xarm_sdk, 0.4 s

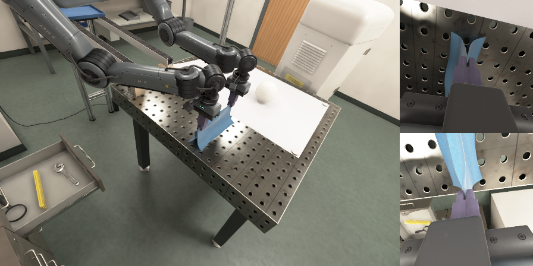R 565 -44 912, 0 0 -100, 97 -25 0, 3. L 621 172 912, 0 0 -100, 97 -25 0, 3. Base. Camera 701 -565 1425, -18 68 -72, 90 41 16
right.set_servo_cartesian([564.7, -43.6, 912.3, 179.8, -0.1, 75.4])
right.set_gripper_position(23)
left.set_servo_cartesian([620.9, 171.7, 911.6, 179.8, -0.1, 75.3])
left.set_gripper_position(27)
base.move(0.0, 0.0, 0.0)

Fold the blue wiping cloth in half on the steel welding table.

right.set_servo_cartesian([565.8, -43.6, 947.8, 180.0, 0.2, 75.4])
right.set_gripper_position(0)
left.set_servo_cartesian([621.7, 172.1, 947.9, 180.1, -0.1, 75.4])
left.set_gripper_position(48)
base.move(-0.1, 0.0, 0.0)
